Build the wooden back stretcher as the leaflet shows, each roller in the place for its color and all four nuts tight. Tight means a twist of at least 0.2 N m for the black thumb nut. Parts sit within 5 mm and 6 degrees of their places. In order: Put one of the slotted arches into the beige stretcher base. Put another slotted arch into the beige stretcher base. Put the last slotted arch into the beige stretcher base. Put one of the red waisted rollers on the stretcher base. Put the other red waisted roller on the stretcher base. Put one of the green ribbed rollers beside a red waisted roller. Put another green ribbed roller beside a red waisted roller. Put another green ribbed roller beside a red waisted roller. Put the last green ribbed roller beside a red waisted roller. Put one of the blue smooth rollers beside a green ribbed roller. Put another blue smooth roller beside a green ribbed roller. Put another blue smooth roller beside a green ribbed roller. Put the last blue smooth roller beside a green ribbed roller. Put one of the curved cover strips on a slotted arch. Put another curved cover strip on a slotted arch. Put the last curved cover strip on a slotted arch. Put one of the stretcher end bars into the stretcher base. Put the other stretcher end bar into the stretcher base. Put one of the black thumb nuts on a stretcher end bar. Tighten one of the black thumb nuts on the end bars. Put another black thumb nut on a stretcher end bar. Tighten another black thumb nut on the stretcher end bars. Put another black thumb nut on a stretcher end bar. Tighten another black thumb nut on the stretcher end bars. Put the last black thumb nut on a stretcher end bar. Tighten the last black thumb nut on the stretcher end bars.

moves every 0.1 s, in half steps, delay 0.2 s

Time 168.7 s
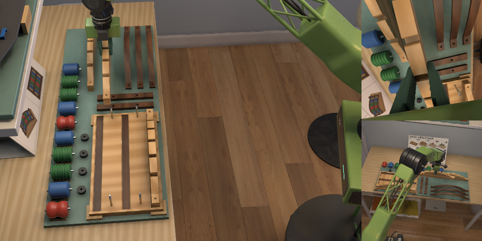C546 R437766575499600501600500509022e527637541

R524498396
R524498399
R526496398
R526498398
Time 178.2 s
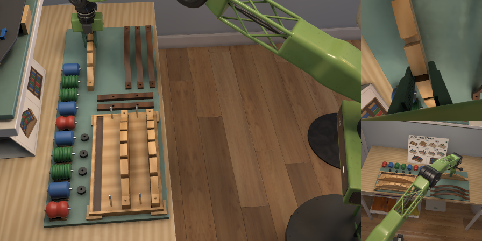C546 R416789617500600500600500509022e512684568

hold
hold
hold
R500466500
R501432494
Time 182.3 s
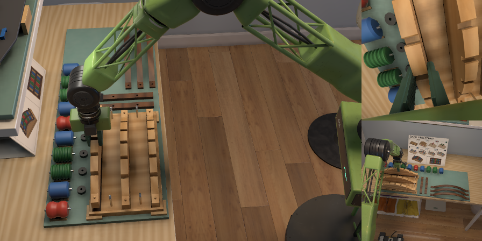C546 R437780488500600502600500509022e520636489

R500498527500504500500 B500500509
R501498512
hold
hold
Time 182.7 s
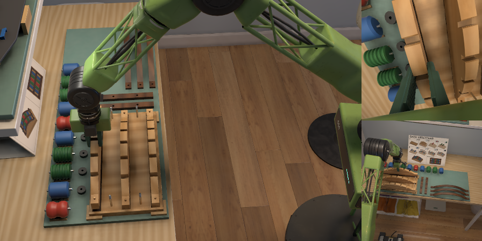C546 R437780487500600502600500509022e520636488

hold
hold
R500506500
R498516501
R498516501
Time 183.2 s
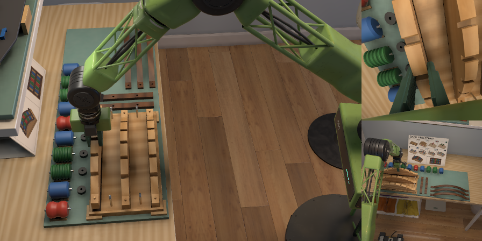C546 R437781487500600502600500509022e520636488

R500510500
R501506497
R502506496
R501504497500498500500
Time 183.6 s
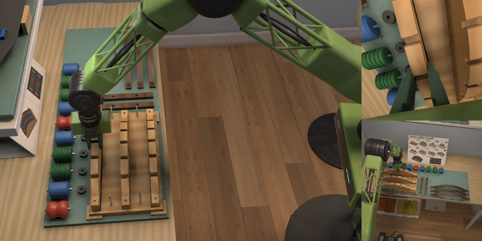C546 R437783487500600501600500509022e518638488

R502508499499498498500
R500510500499500498500
R499510503498500501500
hold
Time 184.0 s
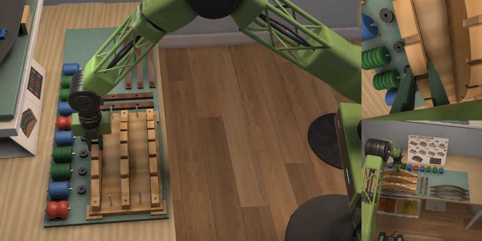C546 R437785487500600500600500509022e518639489

hold
R498496501
R499486503503500501500
R499474503
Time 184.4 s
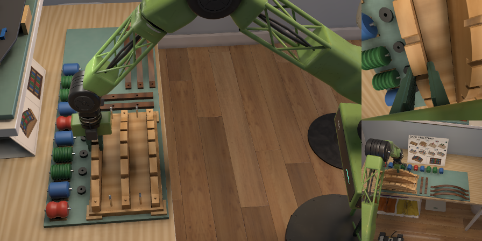C546 R437785487500600500600500509022e518639489

R498470501503500501500
R498480501
R499490498
R500494500
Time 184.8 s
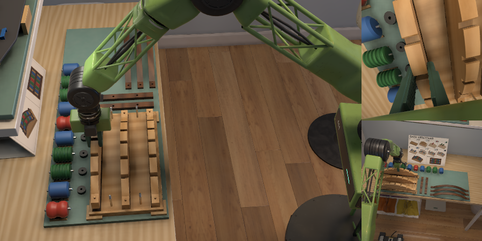C546 R437780488500600502600500509022e519636488

hold
hold
hold
R500508500503500501500
R500518500504500502500
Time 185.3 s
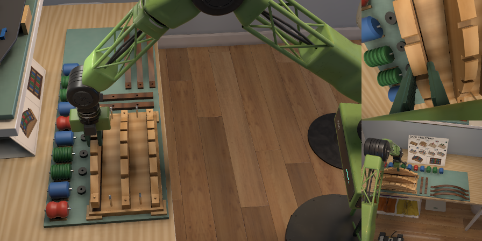C546 R437780487500600502600500509022e520636488

R500518500
R500510500
R501506497
R501504494
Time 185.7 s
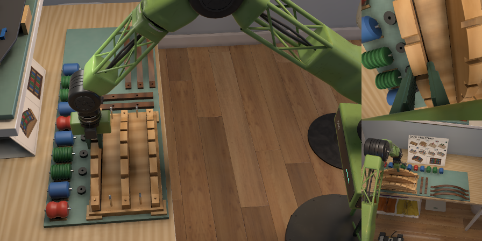C546 R437783488499600504600500509022e518638488

R501504497
R500506500500500500500
R498510501
R498512501498500501500
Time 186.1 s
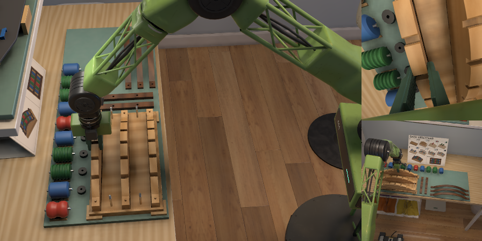C546 R437784487499600503600500509022e518638487

hold
R498500501498500501500
hold
hold
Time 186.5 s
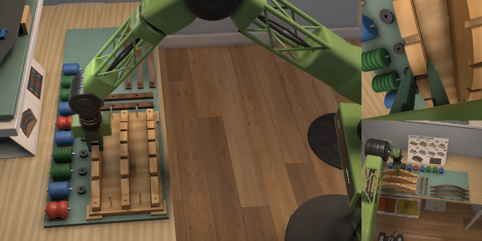C546 R437786487500600502600500509022e517639488

R500498500500500500500
hold
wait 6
R500498500500500500540
R500500500500500500540
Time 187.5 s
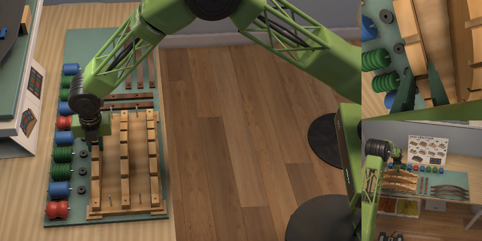C546 R437786487500600502600500509022e517639488

R500500500500500500540
R500502500500500500538
hold
R500500500
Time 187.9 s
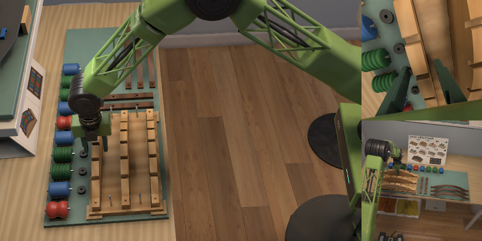C546 R437786487500600502600500509055e517639488

hold
hold
R500474500498500501500
R497446502
R485428517
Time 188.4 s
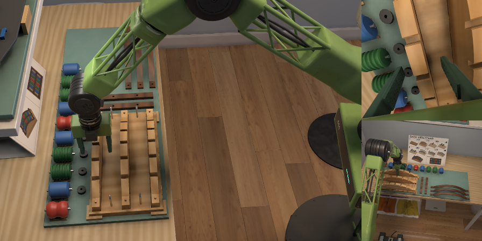C546 R437786487500600502600500509072e517639488

R469434536
R455452558
R444476570
R436494577
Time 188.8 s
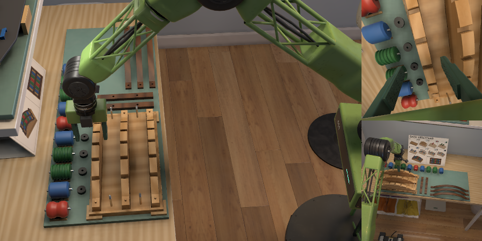C546 R433772491500600502600500509072e521633491

R436500577
R438508576498500501500
R439520573
R444534570
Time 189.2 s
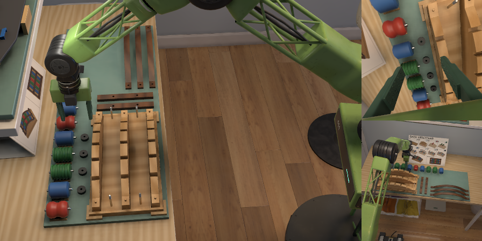C546 R420768508500600501600500509072e516641501

R452548557500500500500
R469556536
R485554517
R495530506
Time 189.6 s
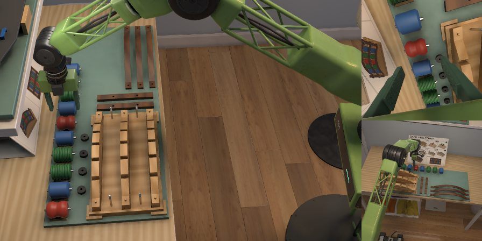C546 R407777524501600500600499509072e506659511

R498510501
hold
hold
R500526500
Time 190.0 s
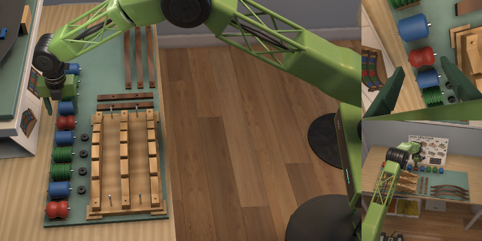C546 R406783525500600500600500509072e505662512

R502548499
R501550497
R499532498
R500518500
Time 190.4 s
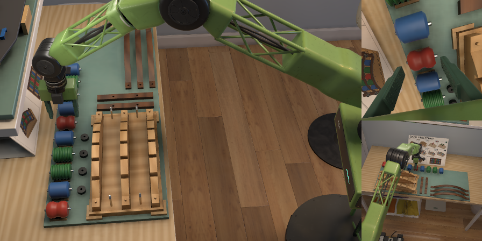C546 R406788525500600500600500509072e503664512

hold
hold
hold
R500502500500500500475
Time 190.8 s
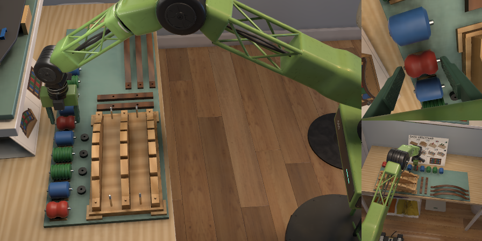C546 R406793525500600500600500509072e502667512

R500500500
hold
hold
hold
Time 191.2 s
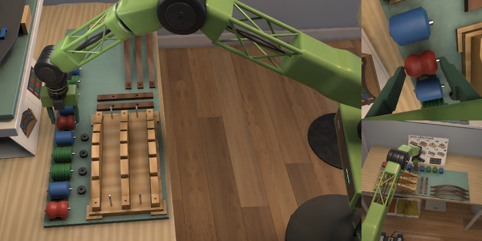C546 R406793525500600500600500509062e502667512

hold
hold
hold
R500476500
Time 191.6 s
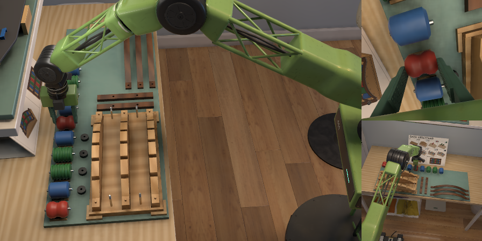C546 R406793525500600500600500509057e502667512

R502450499
R509422492
R519408482
R540408466
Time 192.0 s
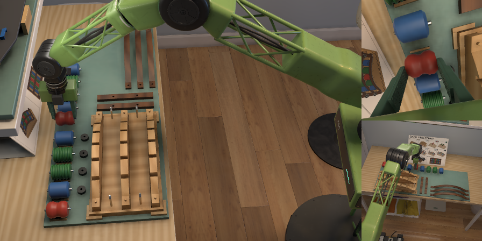C546 R406786524500600500600500509057e504664512

R558424451
R568446439
R574460435
R579474432
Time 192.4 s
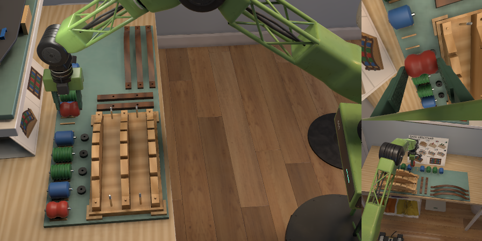C546 R416767516499600501600501509057e513646507

R583482429499502498500
R581490428
R580500429
R569520438
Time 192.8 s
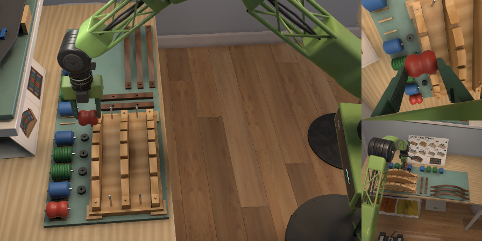C546 R434762500499600500600500508057e524630498

R553538454
R529546475
R512540492
R500522500
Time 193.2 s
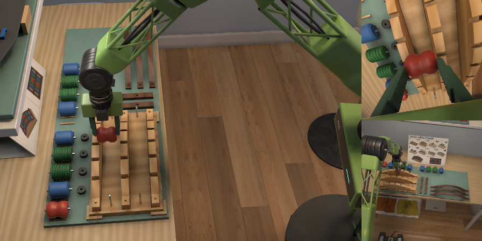C546 R448769488500600500600500508057e529624489

hold
R500500500
hold
R500500500
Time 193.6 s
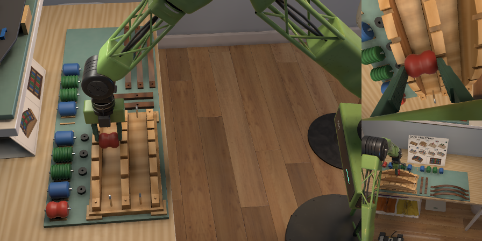C546 R448772488500600500600500508057e528626489

hold
R500502500
R500510500
R500516500
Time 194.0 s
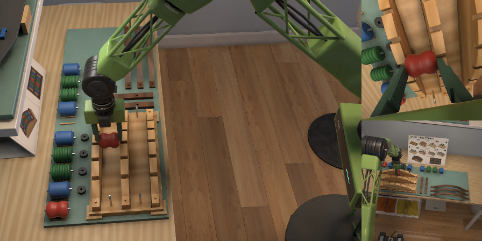C546 R448772488500600500600500508057e528626489

R500516500
R500514500
R500514500
R500512500
